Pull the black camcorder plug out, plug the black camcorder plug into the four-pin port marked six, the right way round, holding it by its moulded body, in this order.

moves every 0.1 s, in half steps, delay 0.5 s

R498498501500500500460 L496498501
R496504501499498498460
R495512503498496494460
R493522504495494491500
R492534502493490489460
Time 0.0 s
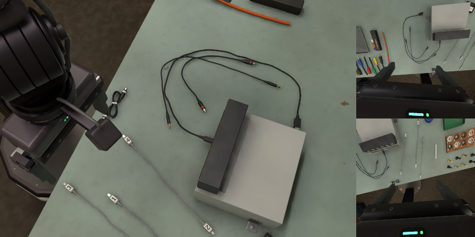C565 R468622299500600500448500415110e395539283 L533624378500600500448500415110e494542443

R493548504493484483460
R492564508492480477460
R495572512491480473471e478552464 L498500501
R498574515490480472500e482560465
R503576518490482472500e487570466
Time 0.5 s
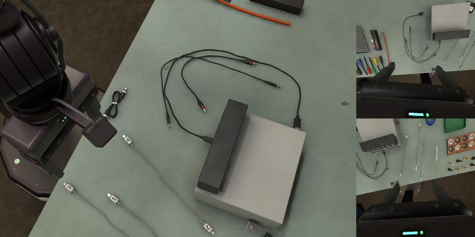C565 R467628300506600497453500412071e393542280 L532624378500600500448500415110e494542443

R510578522492482471500
R520580528492482469500
R530580533492484469500e512576482
R537578538494490471500e530580490
R546576540495494472500e548564502
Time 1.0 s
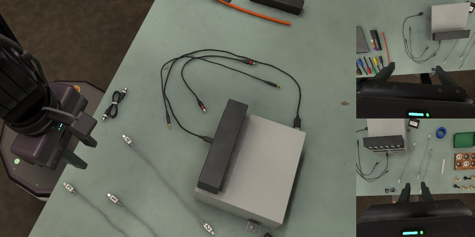C565 R467648303531595492470501405028e387556271 L532624378500600500448500415110e494542443

R557568545494498477500
R564560547495502481500
R573550549495504483500
R577544550496508485500e589552547
R579536549499512488500e586550558
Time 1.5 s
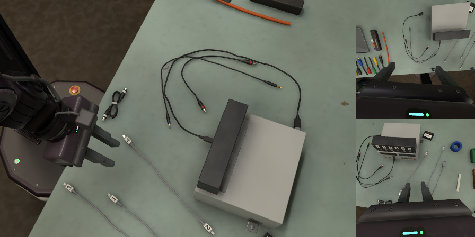C565 R476670312556582491482501402028e393575268 L532624378500600500448500415110e494542443

R584528550500514492500e579552564
R576522544498514494500
R564516537499514496500
R549508528499512498500
R534504520500510500500
